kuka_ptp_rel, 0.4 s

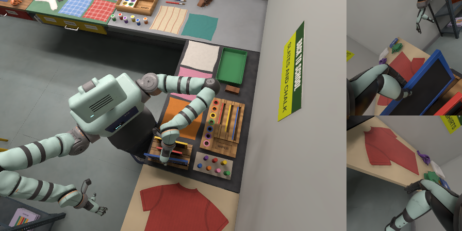R joints 14 147 -34 144 54 -14 91, 345 -364 113, -12 0 -99, 99 0 -12, 81, tips 13 -10 103, 18 89 104, 3 90 105. L joints 98 64 -66 131 100 -71 60, 414 40 194, 0 -1 -100, -58 82 -1, 4, tips 12 -30 105, 14 -47 105, 2 -47 105. Torso joints 182. Base. Camera 546 46 1049, -30 19 -93, 66 75 -6

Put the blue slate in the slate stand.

L: PTP_REL {A1 5.73, A2 1.29, A3 2.11, A4 -2.36, A5 9.19, A6 -2.64, A7 -1.51}
L: GRIP(0.0)
L: SET_index({index_x -0.8, index_y -2.3, index_z 1.9})
